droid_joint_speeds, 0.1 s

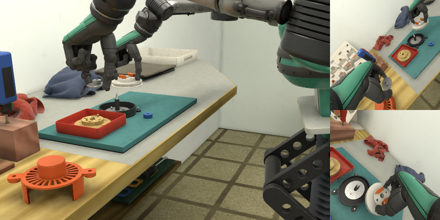R joints 100 35 -89 103 -124 78 -106, 564 -56 111, 1 2 -100, 100 -4 1, 36, tips 15 6 124, 15 70 126, 7 44 64, -9 41 57, -21 40 52. L joints 127 86 -105 114 95 -65 3, 479 325 178, 0 1 -100, -90 43 1, 21, tips 15 -21 124, 15 -71 125, 6 -43 71, -10 -41 63, -21 -40 57. Torso joints 229. Base. Camera 170 1009 339, 24 -93 -28, -97 -24 -2

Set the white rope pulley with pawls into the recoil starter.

[0.01, -0.23, 0.06, -0.19, 0.17, -0.31, -0.57, 0.78, 0.000, 0.000, 0.000, 0.000, 0.000, 0.000, 0.000, 0.000, 0.000, 0.000, 0.000, 0.000, 0.000, 0.000, 0.000, 0.00, 0.00, 0.00, 0.00, 0.00, 0.00, 0.00, 0.93, 0.000, 0.000, 0.000, 0.000, 0.000, 0.000, 0.000, 0.000, 0.000, 0.000, 0.000, 0.000, 0.000, 0.000, 0.000, 0.000, 0.000, 0.000, 0.00]
